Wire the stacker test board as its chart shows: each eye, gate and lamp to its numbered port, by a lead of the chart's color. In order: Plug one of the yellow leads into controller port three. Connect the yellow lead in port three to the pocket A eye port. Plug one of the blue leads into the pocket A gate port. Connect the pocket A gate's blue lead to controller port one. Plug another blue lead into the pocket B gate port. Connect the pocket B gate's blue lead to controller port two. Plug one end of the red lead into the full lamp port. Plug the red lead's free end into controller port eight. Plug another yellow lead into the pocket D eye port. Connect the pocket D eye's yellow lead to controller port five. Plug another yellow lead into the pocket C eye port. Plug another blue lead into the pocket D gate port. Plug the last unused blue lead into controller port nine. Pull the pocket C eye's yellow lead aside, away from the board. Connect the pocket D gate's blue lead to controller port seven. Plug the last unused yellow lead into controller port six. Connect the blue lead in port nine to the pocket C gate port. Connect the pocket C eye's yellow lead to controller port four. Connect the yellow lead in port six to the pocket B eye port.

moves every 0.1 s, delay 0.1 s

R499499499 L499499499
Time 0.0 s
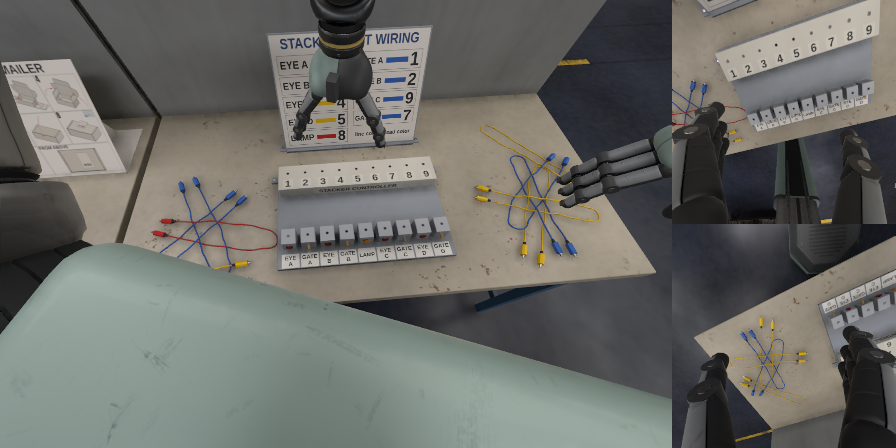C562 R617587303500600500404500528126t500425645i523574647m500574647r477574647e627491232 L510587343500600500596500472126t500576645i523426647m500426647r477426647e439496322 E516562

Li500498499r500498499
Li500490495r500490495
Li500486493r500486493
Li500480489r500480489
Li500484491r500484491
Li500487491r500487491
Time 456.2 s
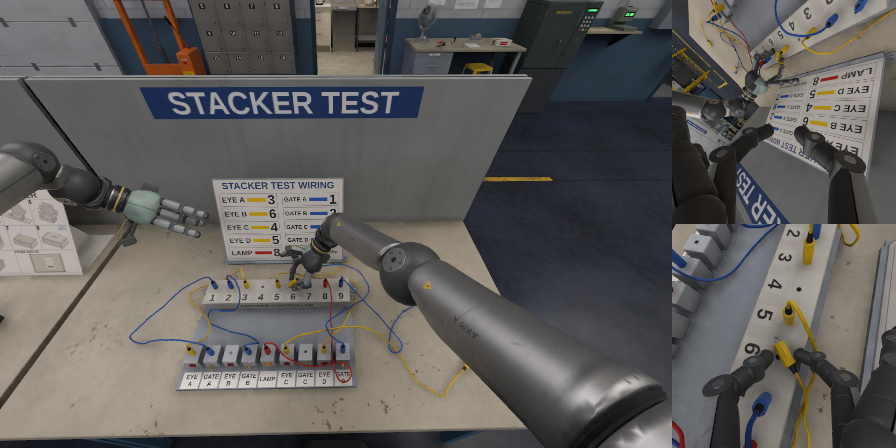C545 R472682365446581476463502593023t500479645i523602629m500519646r477602629e538589310 L417619372573565522438549562023t500521645i523398629m500481647r477401633e374562280 E500545

Rm500502501
hold
R503502496
hold
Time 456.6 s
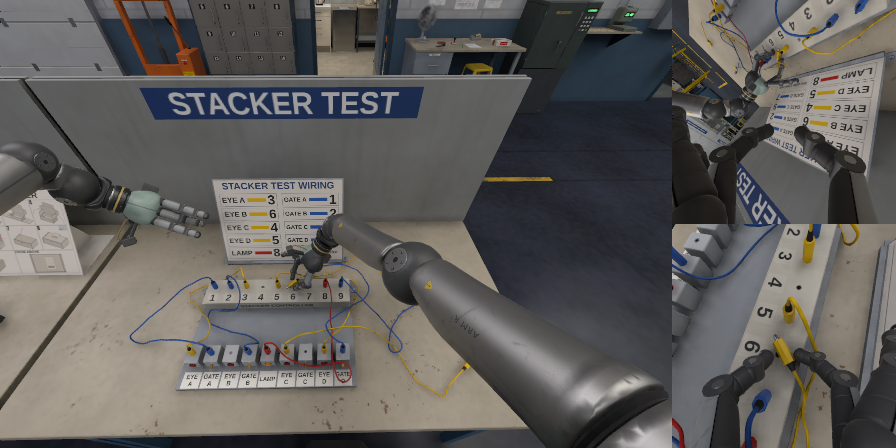C545 R473682366446581476463502593022t500479645i523602629m500519646r477602629e538589310 L417619372573565522438549562023t500521645i523398629m500481647r477401633e374562280 E500545

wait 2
Rt500502500m500500501
Rt500505500m500496501
Rm500496500
Rt500505500m500495500
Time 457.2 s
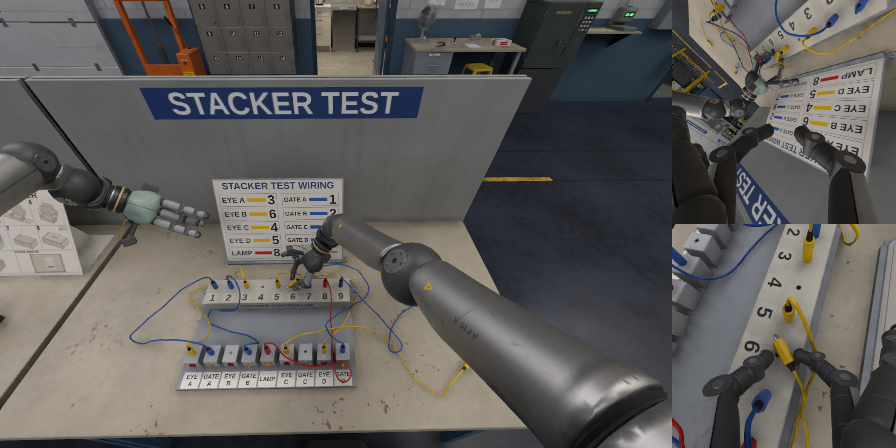C545 R473682366446581476463502593021t500480645i523602629m500518646r477602629e538589310 L417620372573565522438549562023t500521645i523398629m500481647r477401633e374562280 E500545

Rt500505500m500495500
Rt500505500m500495500
Rt500505500m500500501
Rt500507497i500499501m500490496r500499501
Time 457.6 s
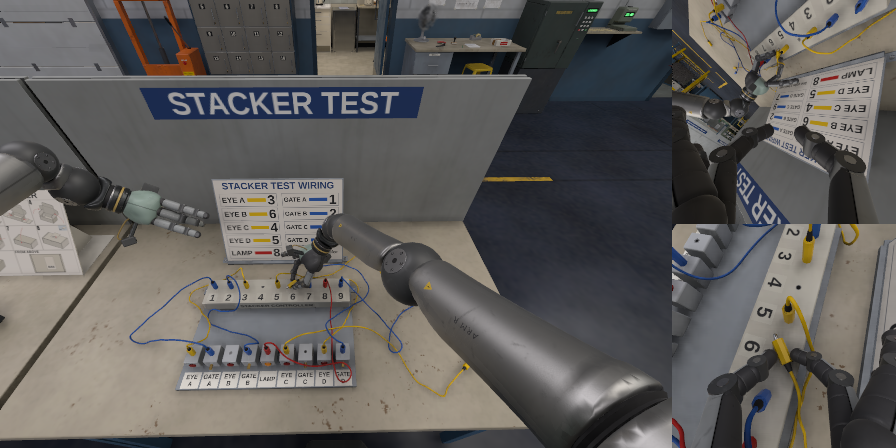C545 R473682366446581476463503593014t500483645i523602629m500515647r477602629e538589310 L417619372573565522438549562023t500521645i523398629m500481647r477401633e374562280 E500545

Rt500513494i500497503m500481491r500497503
Rt500518491i500494505m500473486r500494505
Ri500494505m500475488r500494505
Ri500494505r500494505
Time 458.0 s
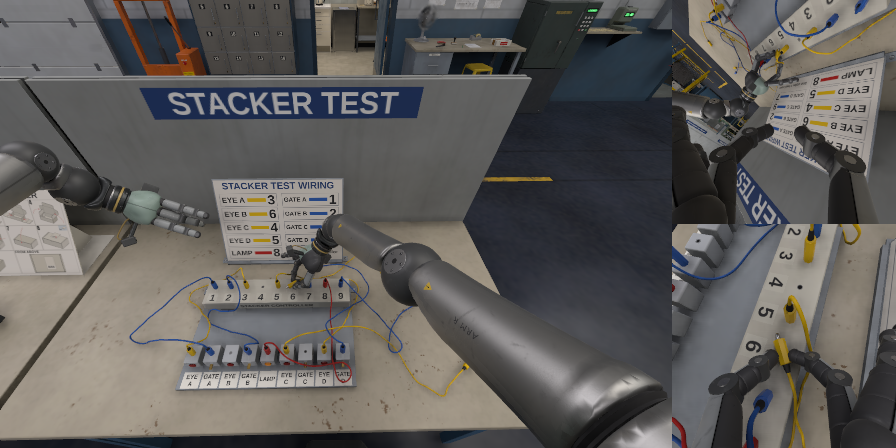C545 R473682365446581476463503593009t500485645i523600631m500512645r477600631e538589310 L417619372573565522438549562023t500521645i523398629m500481647r477401633e374562280 E500545

Rt500517493i500494505r500494505
Ri500493505r500493505
hold
R503501497i500493504r500493504
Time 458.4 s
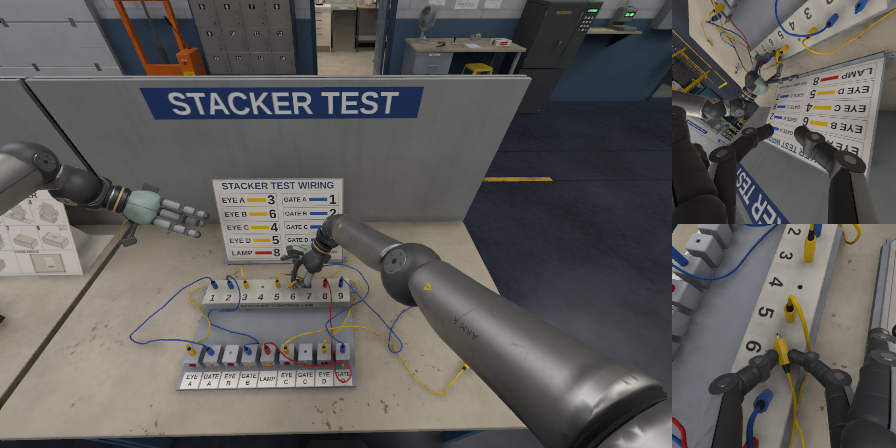C545 R473682365446581476463503593008t500485644i523591638m500511645r477592638e538589310 L417619372573565522438549562023t500521645i523398629m500481647r477401633e374562280 E500545

R503495497i500493504r500493504
R502487496i500493504r500493504
R501478496t500514494i500493504m500480491r500493504
R502474495503499500500t500509496i500494503m500487495r500493503
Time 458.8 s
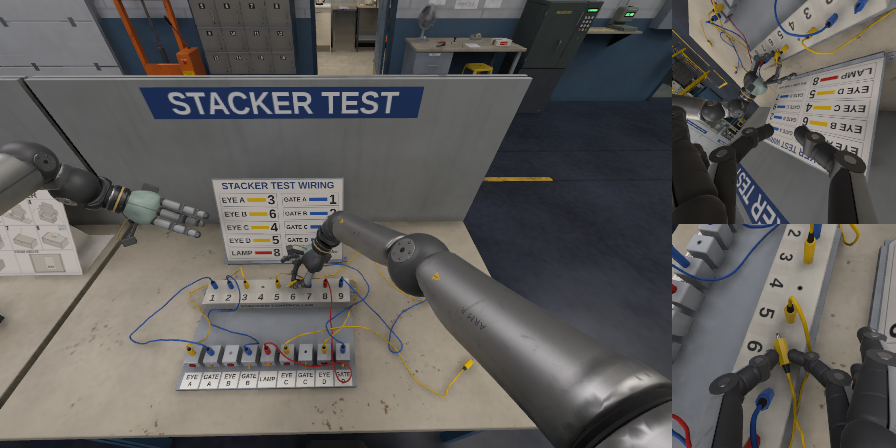C545 R473680365446581476463503593008t500486645i523585642m500511645r477585642e542585312 L417620372573565522438549562023t500521645i523398629m500481647r477401633e374562280 E500545

R502479495509497500500t500508497i500495502m500490496
R501485496514495500500
R500491496516493500500i500498501
R500493497517492499500
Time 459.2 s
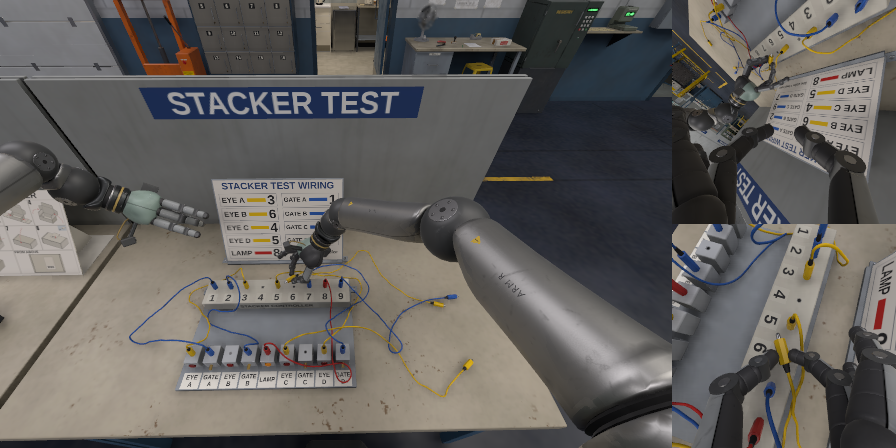C545 R473672364447584484459492591009t500485645i523578645m500512646r477578645e554572319 L417619371573565522438549562023t500521645i523398629m500481647r477401633e374562280 E500545

R500494497517493498500
R500494497517493498500
R500494497517492497500
R500495497517492497500e505495501
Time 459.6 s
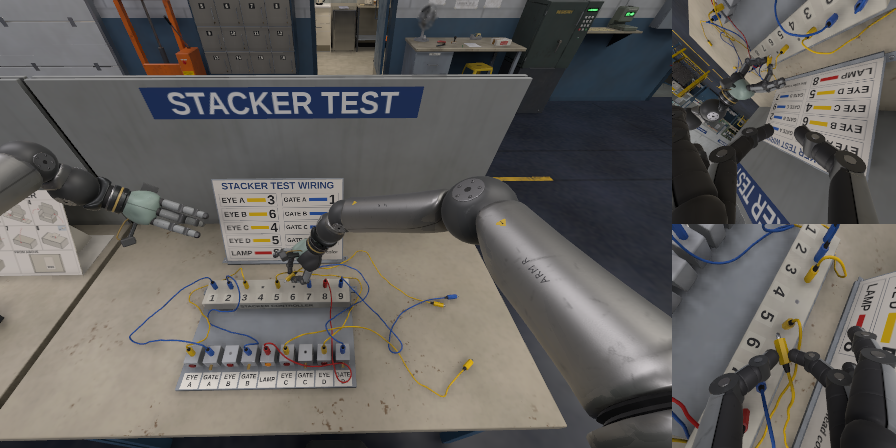C545 R473669363451587502447468579009t500485645i523578645m500512646r477578645e561563321 L417620371573565522438549562023t500521645i523398629m500481647r477401633e374562280 E500545

R500496497517493496500e505498500
R501496497516493495500
R500495497516493495500
R500497496516493494500e497498500
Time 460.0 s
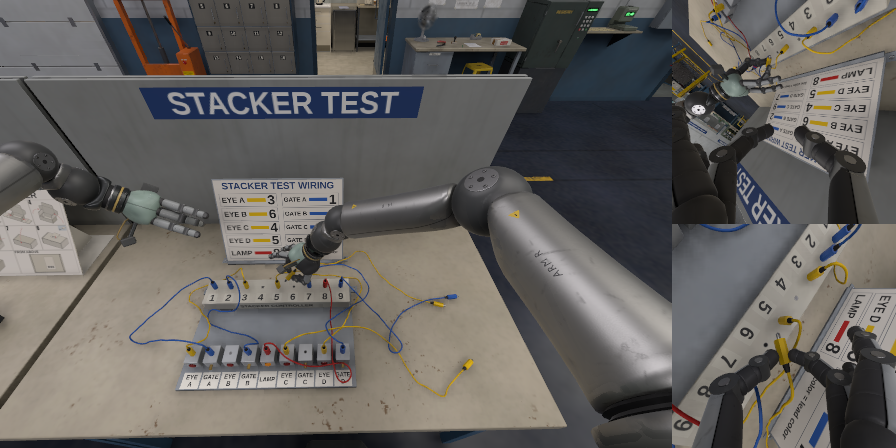C545 R473668363455587519436454562009t500485645i523578645m500512646r477578645e562560321 L417619371573565522438549562023t500521645i523398629m500481647r477401633e374562280 E500545

R500497496516493493500e496503500
R500497495516492492500e498505499
R499498495515492492500 Le503502505
R500500495515493491500
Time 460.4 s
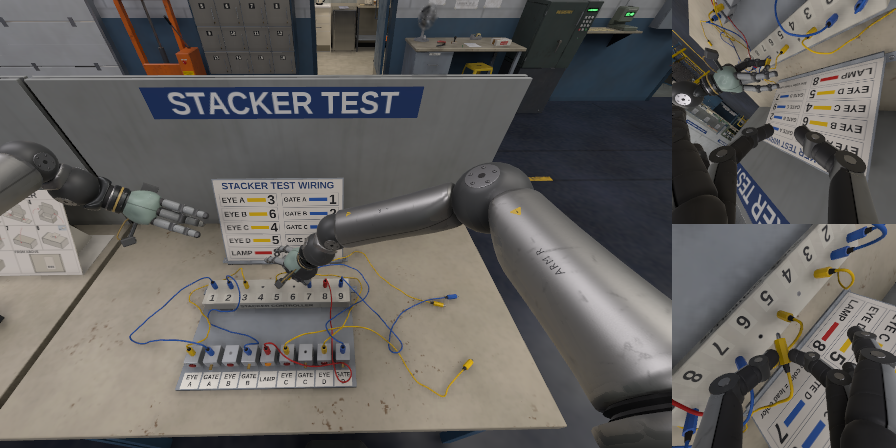C545 R473667362460586533427449545009t500485645i523578645m500512646r477578645e562561321 L417620371573565522438549562023t500521645i523398629m500481647r477401633e374562280 E500545

R500501495515493491500
R499500497515494491500e486506498
R500503496514494490500
R501503495514494489500m500488495e484510497
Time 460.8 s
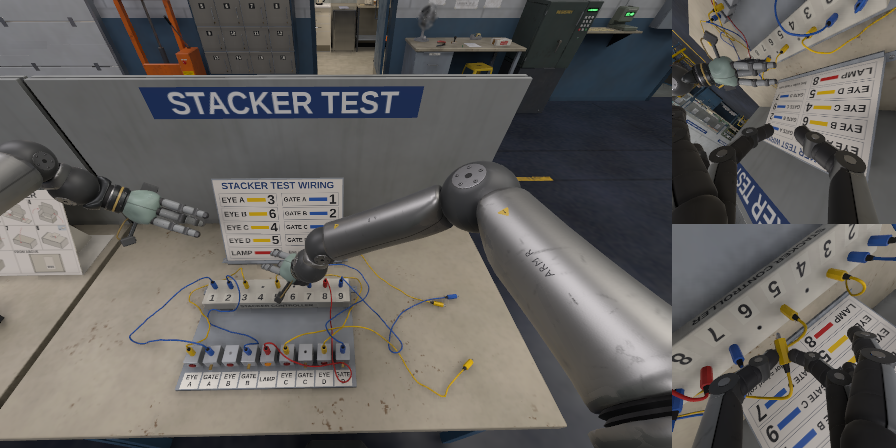C545 R473667362467581548416452525009t500485645i523578645m500512646r477578645e557561321 L417619372573565522438549562023t500521645i523398629m500481647r477401633e374563280 E500545

R501502497514494488500m500489496e485511497
R501504496513494488500e487517496
R501504497513494488500e489521495
R501505497513495487500e490523495
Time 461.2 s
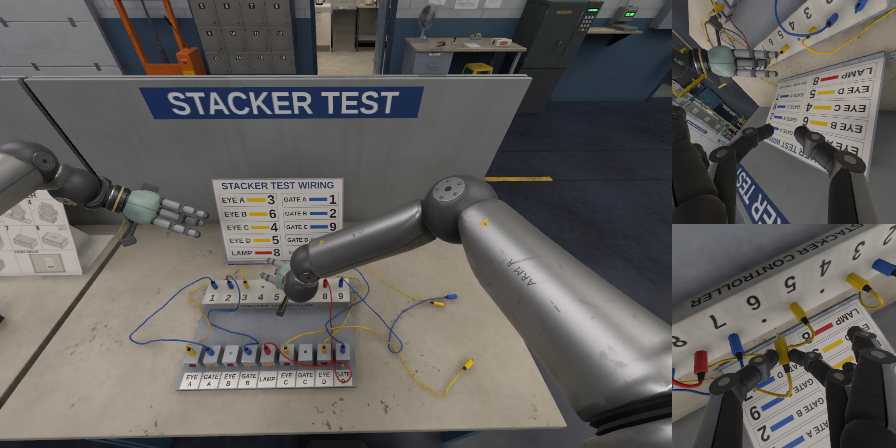C545 R473669361476574563406466505009t500485645i523578645m500512646r477578645e551568319 L417619372573565522438549562023t500521645i523398629m500481647r477401633e374563280 E500545

R501505498513495487500e488526492
R501505497512496487500e490526492
R501506497512496486500e488525491
R501506498510497487500e487521491
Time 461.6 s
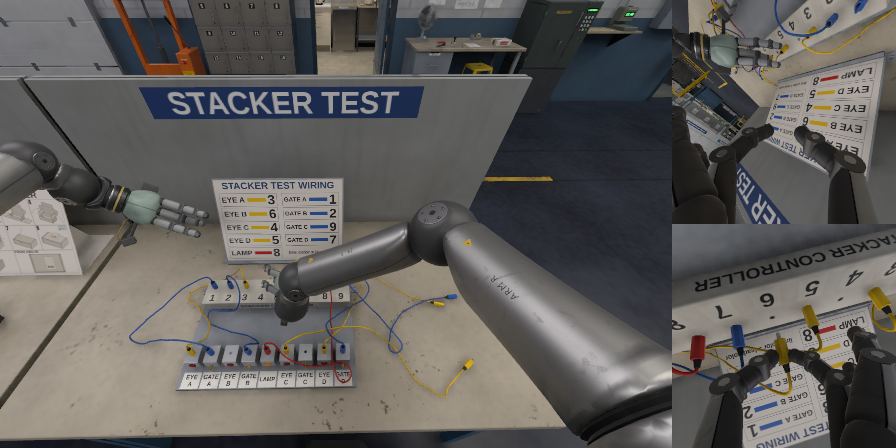C545 R472670360484566573402482495009t500485645i523578645m500512646r477578645e548576317 L417619372573565522438549562023t500521645i523398629m500481647r477401633e374563280 E500545

R501505498508498490500e489517492
R502503498506498493500e492511494
R502501498503499496500
hold
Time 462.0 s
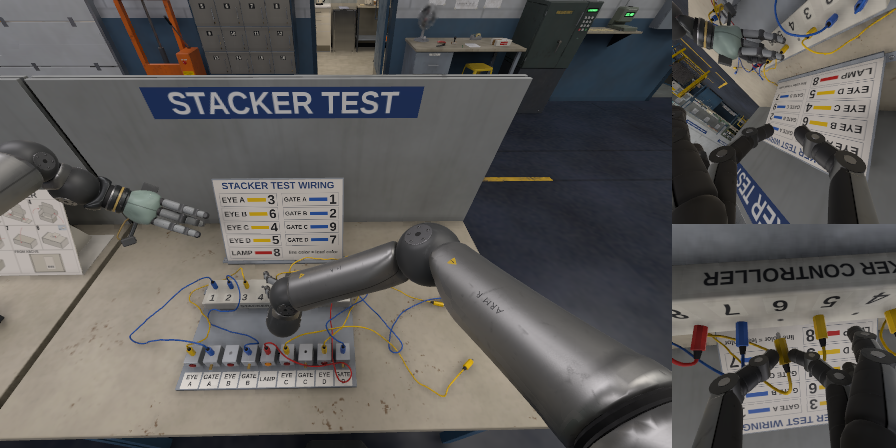C545 R472673360491558581401500489009t500485645i523578645m500512646r477578645e544583313 L417619372573565522438549562023t500521645i523398629m500481647r477401633e375563280 E500545

hold
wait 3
R501499499
R500499500
hold
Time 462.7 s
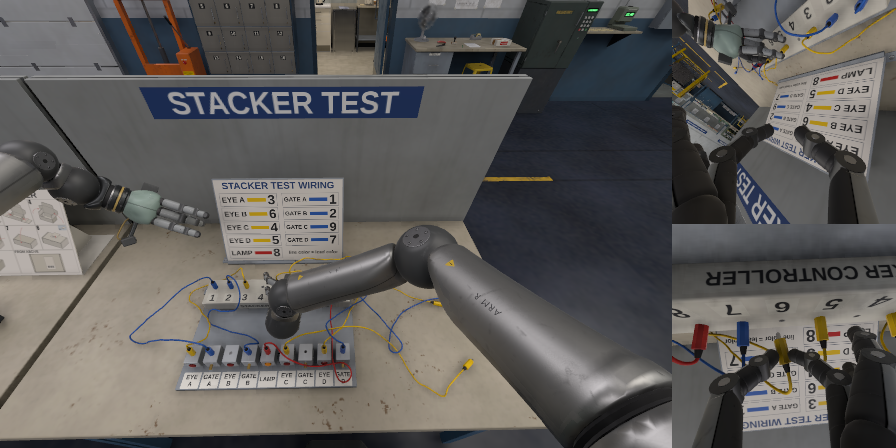C545 R472673360491558581401500489009t500485645i523578645m500512646r477578645e543583313 L417619372573565522438549562023t500521645i523398629m500481647r477401633e374563280 E500545

hold
hold
R501499499500500504500
R502498499500500508500
R502497499499500510500
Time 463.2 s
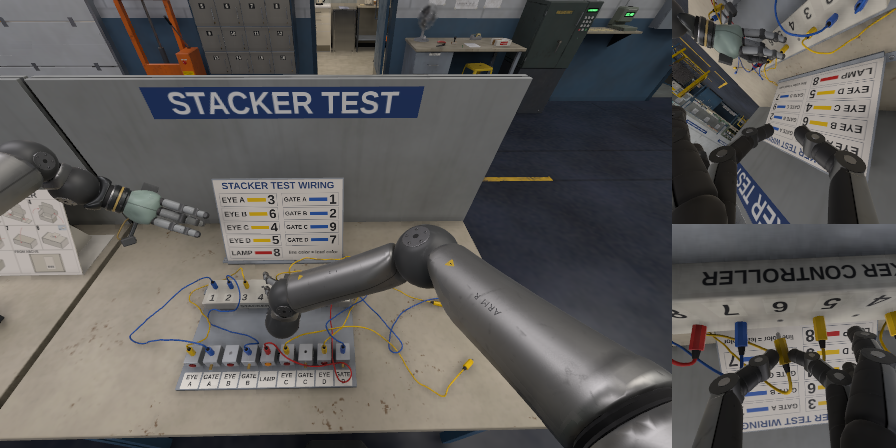C545 R472673360489558581401496489009t500485645i523578645m500512646r477578645e545582314 L417619372573565522438549562023t500521645i523398629m500481647r477401633e375563280 E500545

R502498499498500511500
R501501499499500508500
R501503499500500505500
hold
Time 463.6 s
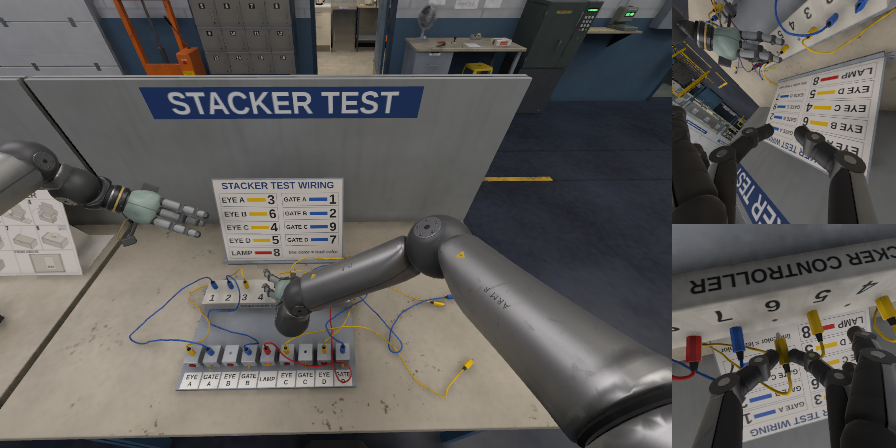C545 R472673360482558580402484490009t500485645i523578645m500512646r477578645e548580316 L417619372573565522438549562023t500521645i523398629m500481647r477401633e374563280 E500545

R501500499
hold
hold
hold
R502503498499500501500
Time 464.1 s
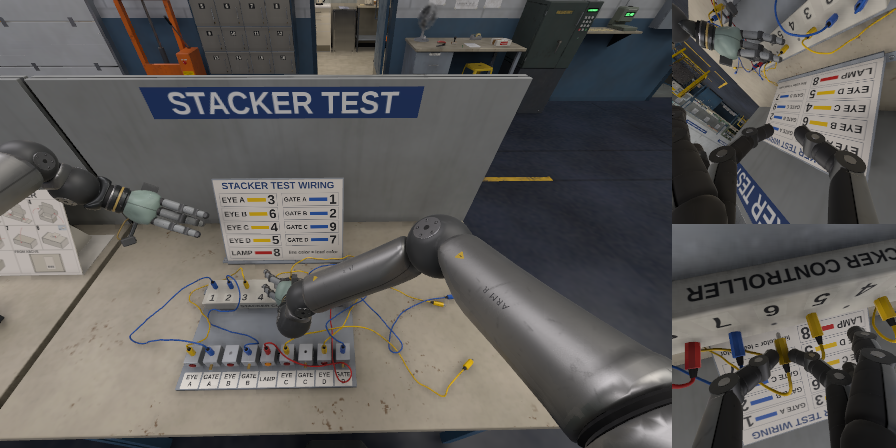C545 R472674360481557580402482490009t500485645i523578645m500512646r477578645e548580316 L417619372573565522438549562023t500521645i523398629m500481647r477401633e374563280 E500545

R503508497t500507497
R503508498e502508498
R501506498e503509498
hold
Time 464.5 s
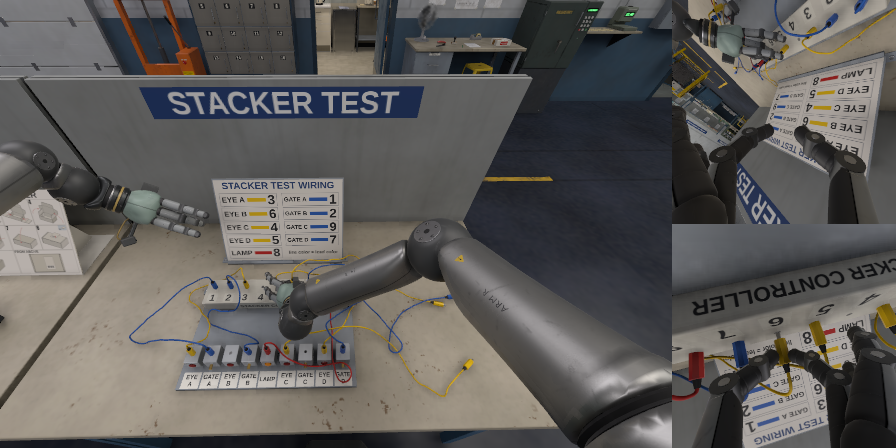C545 R473677360481558579402481490009t500485645i523578645m500512646r477578645e549582315 L417619372573565522438549562023t500521645i523398629m500481647r477401633e374563280 E500545

hold
R501500499t500509497m500487495
Rt500507498m500489496
Rt500509497m500487495
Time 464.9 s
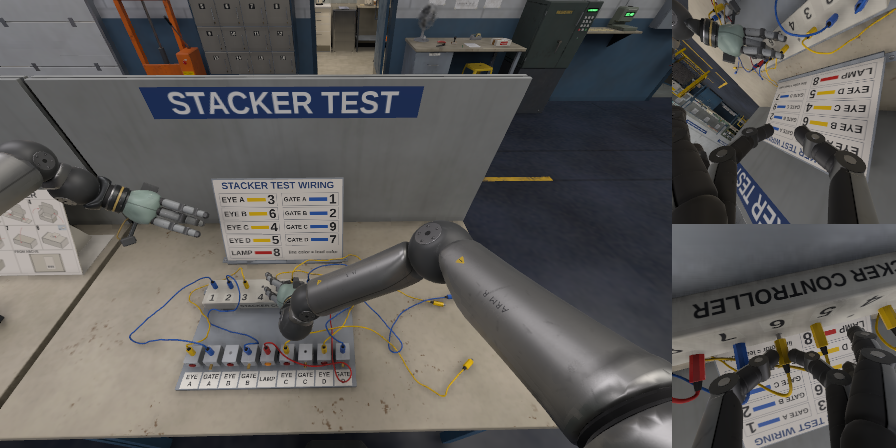C545 R472677360481558579402481490009t500486645i523578645m500512646r477578645e549583315 L417619372573565522438549562023t500521645i523398629m500481647r477401633e374563280 E500545

Rt500510496m500484493
Rt500512495m500482492
Rt500513494m500480491
Rt500517492m500475487
